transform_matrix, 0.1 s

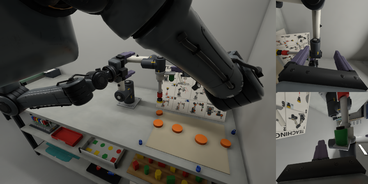R 602 -198 305, 32 92 -20, -94 33 0, 0. L 418 -42 375, 99 -14 3, -4 -8 100, 84. Base. Camera -113 -387 585, 74 44 -51, 49 -87 -5
right matrix: -0.071 -0.944 0.322 0.602 -0.192 0.330 0.924 -0.198 -0.979 0.004 -0.205 0.305; gripper: 0.000
left matrix: 0.138 -0.037 0.990 0.418 0.987 -0.080 -0.141 -0.042 0.085 0.996 0.026 0.375; gripper: 0.084
base: 0.000 0.000 0.000

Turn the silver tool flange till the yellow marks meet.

right matrix: -0.071 -0.944 0.323 0.597 -0.192 0.330 0.924 -0.201 -0.979 0.004 -0.205 0.306
left matrix: 0.138 -0.038 0.990 0.418 0.987 -0.080 -0.141 -0.042 0.085 0.996 0.026 0.375
